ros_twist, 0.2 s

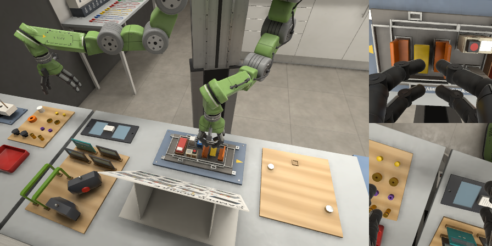R 80 -754 203, 0 0 -100, 0 100 0, 126, tips 18 -74 147, 18 74 147, -18 74 147, -18 -74 147. L 380 -90 103, 0 0 -100, -29 -96 0, 12, tips 18 14 147, 18 -14 146, -18 -14 147, -18 14 146. Base. Camera 872 -178 776, -67 -2 -74, 5 100 -6

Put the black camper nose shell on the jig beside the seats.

right_twist: {linear: {x: 0.000, y: -0.002, z: -0.001}, angular: {x: 0.00, y: 0.00, z: 0.00}}
right_gripper: {position: 0.126}
right_thumb: {thumb_x: 0.000, thumb_y: 0.000, thumb_z: 0.000}
right_index: {index_x: 0.000, index_y: 0.000, index_z: 0.000}
right_middle: {middle_x: 0.000, middle_y: 0.000, middle_z: 0.000}
right_ring: {ring_x: 0.000, ring_y: 0.000, ring_z: 0.000}
left_twist: {linear: {x: 0.000, y: 0.000, z: 0.000}, angular: {x: 0.00, y: 0.00, z: 0.00}}
left_gripper: {position: 0.012}
left_thumb: {thumb_x: 0.000, thumb_y: 0.000, thumb_z: 0.000}
left_index: {index_x: 0.000, index_y: 0.000, index_z: 0.000}
left_middle: {middle_x: 0.000, middle_y: 0.000, middle_z: 0.000}
left_ring: {ring_x: 0.000, ring_y: 0.000, ring_z: 0.000}
cmd_vel: {linear: {x: -0.085, y: -0.215}, angular: {z: 0.17}}
